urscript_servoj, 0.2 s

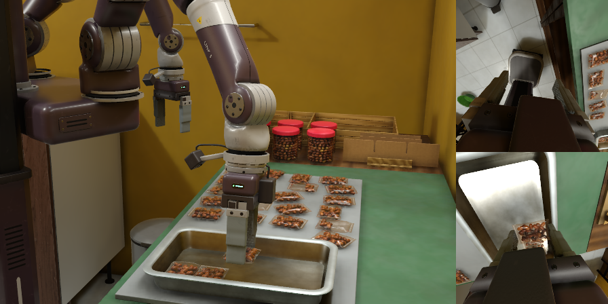R joints 96 33 44 67 -12 32 -27, -13 -640 873, -12 -6 -99, -85 -51 14, 65. L joints -37 38 3 117 0 22 37, 349 -32 919, 0 0 -100, 0 -100 0, 94. Torso joints 735. Base. Camera -606 -1205 1248, 68 68 -26, 71 -70 1
servoj([1.6768, 0.5799, 0.7608, 1.1687, -0.2154, 0.5653, -0.4710]) # right
rq_move(79) # right
servoj([-0.6482, 0.6607, 0.0547, 2.0395, 0.0016, 0.3874, 0.6466]) # left
rq_move(0) # left
set_torso([0.735])
set_base([0.000, 0.000, 0.0000])

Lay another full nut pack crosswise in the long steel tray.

servoj([1.6779, 0.6028, 0.7622, 1.1561, -0.2184, 0.5545, -0.4693]) # right
rq_move(106) # right
servoj([-0.6488, 0.6609, 0.0544, 2.0390, 0.0010, 0.3880, 0.6478]) # left
